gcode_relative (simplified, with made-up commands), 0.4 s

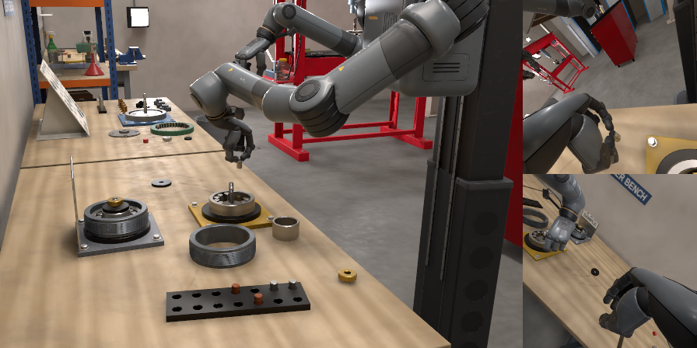R 356 -467 267, 0 -1 -100, 95 33 0, 17, tips 17 30 124, 25 63 125, 6 63 125, -13 40 67. L 429 -174 104, 0 -2 -100, 64 77 -1, 1, tips 17 -32 108, 25 -56 109, 6 -44 67, -13 -41 60. Camera 574 1158 492, -15 -94 -30, -99 15 0

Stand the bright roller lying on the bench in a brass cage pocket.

T2 G91 G1 X9.0 Y40.3 Z3.6 A0.0 B0.1 C-16.3 S0.1
